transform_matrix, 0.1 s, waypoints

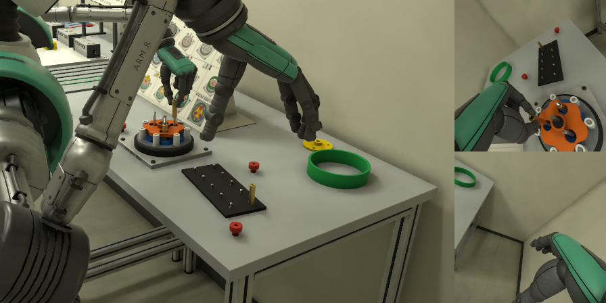R 342 -415 1213, 0 0 -100, 100 0 0, 96, tips 15 -12 123, 21 106 124, 4 106 125, -13 107 122, -28 104 102. L 440 330 977, 0 -1 -100, -56 83 -1, 2, tips 15 -34 124, 16 -56 125, 7 -45 63, -10 -43 56, -22 -42 51. Base. Camera 88 -1000 1469, 32 85 -41, 94 -32 7
right matrix: -0.001 1.000 0.000 0.342 1.000 0.001 0.001 -0.415 0.001 0.000 -1.000 1.213; gripper: 0.096; thumb: 0.015 -0.012 0.123; index: 0.021 0.106 0.124; middle: 0.004 0.106 0.125; ring: -0.013 0.107 0.122; little: -0.028 0.104 0.102
left matrix: -0.829 -0.560 -0.002 0.440 -0.560 0.829 -0.011 0.330 0.008 -0.008 -1.000 0.977; gripper: 0.002; thumb: 0.015 -0.034 0.124; index: 0.016 -0.056 0.125; middle: 0.007 -0.045 0.063; ring: -0.010 -0.043 0.056; little: -0.022 -0.042 0.051
base: 0.000 0.000 0.000

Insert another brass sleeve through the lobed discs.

right matrix: -0.001 1.000 0.000 0.343 1.000 0.001 0.000 -0.415 0.000 0.000 -1.000 1.213
left matrix: -0.827 -0.562 -0.002 0.440 -0.562 0.827 -0.004 0.331 0.004 -0.002 -1.000 0.961; gripper: 0.000; thumb: 0.016 -0.044 0.121; index: 0.018 -0.046 0.122; middle: 0.007 -0.045 0.062; ring: -0.010 -0.044 0.055
